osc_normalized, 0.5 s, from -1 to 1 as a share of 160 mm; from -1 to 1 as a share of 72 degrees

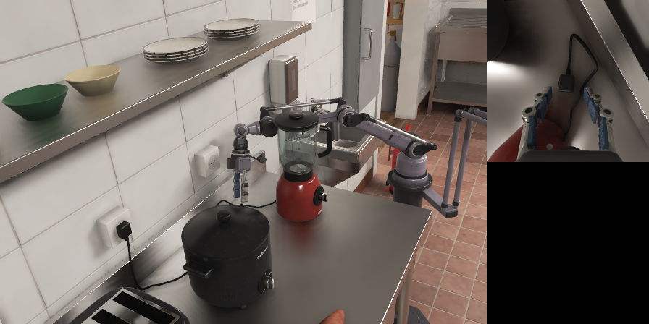R 692 28 978, 15 31 -94, 22 -94 -27, 59. Camera 887 1356 1820, -14 -87 -47, -97 21 -9

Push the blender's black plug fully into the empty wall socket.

[0.010, 0.037, -0.077, 0.001, 0.001, 0.007, 0.09]
